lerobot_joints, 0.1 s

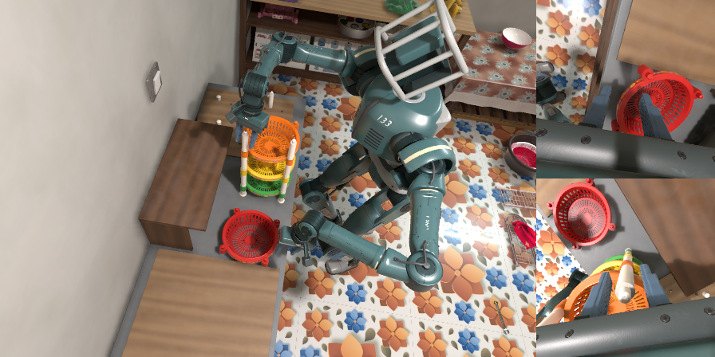R joints 101 18 -81 78 94 -93 15, 531 -34 330, 15 13 -98, 71 -70 1, 40. L joints 82 65 -92 112 -104 70 -59, 460 278 129, 23 -7 -97, 92 -32 24, 40. Torso joints 341. Base. Camera 714 675 1219, -20 -52 -83, -96 25 8
{"right_j1.pos": 101.2, "right_j2.pos": 18.3, "right_j3.pos": -81.2, "right_j4.pos": 78.1, "right_j5.pos": 94.2, "right_j6.pos": -93.2, "right_j7.pos": 15.4, "right_grip.pos": 36, "left_j1.pos": 81.7, "left_j2.pos": 64.7, "left_j3.pos": -92.3, "left_j4.pos": 112.1, "left_j5.pos": -104.4, "left_j6.pos": 70.4, "left_j7.pos": -59.3, "left_grip.pos": 36, "t1.pos": 341.2, "forward.pos": 0.0, "left.pos": 0.0, "turn_left.pos": 0.0}

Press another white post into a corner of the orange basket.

{"right_j1.pos": 104.1, "right_j2.pos": 17.0, "right_j3.pos": -79.3, "right_j4.pos": 74.8, "right_j5.pos": 95.9, "right_j6.pos": -96.6, "right_j7.pos": 14.2, "right_grip.pos": 36, "left_j1.pos": 81.6, "left_j2.pos": 64.7, "left_j3.pos": -92.3, "left_j4.pos": 112.1, "left_j5.pos": -104.4, "left_j6.pos": 70.4, "left_j7.pos": -59.3, "left_grip.pos": 36, "t1.pos": 341.3, "forward.pos": 0.1, "left.pos": 0.1, "turn_left.pos": 0.0}
